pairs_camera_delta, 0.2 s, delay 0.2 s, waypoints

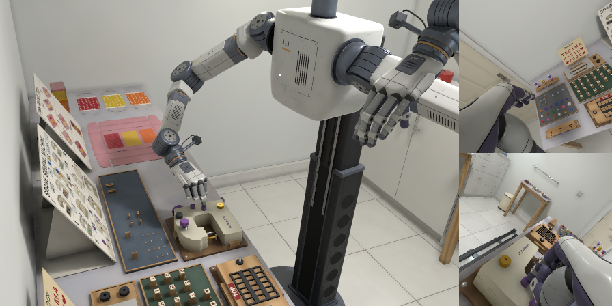R -83 153 1343, 23 93 27, 58 9 -81, 0, tips 21 45 80, 17 48 125, 6 43 74, -10 40 66, -22 39 60. L 277 -44 781, -4 88 48, 85 -22 48, 96, tips 15 12 123, 21 -106 124, 4 -106 125, -13 -107 122, -28 -104 102. Base. Camera 859, 4 -88 -48

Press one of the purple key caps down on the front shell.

R: position x=+1 y=+1 z=+0 rotation rx=+0.0 ry=+0.0 rz=+0.1 thumb thumb_x=+0 thumb_y=+0 thumb_z=+0 index index_x=+0 index_y=-1 index_z=+0 middle middle_x=+0 middle_y=+0 middle_z=+1 ring ring_x=+0 ring_y=+0 ring_z=+1 little little_x=+0 little_y=+0 little_z=+0 | L: position x=+0 y=+0 z=-1 | base forward=+0 left=+0 turn_left=+0.0
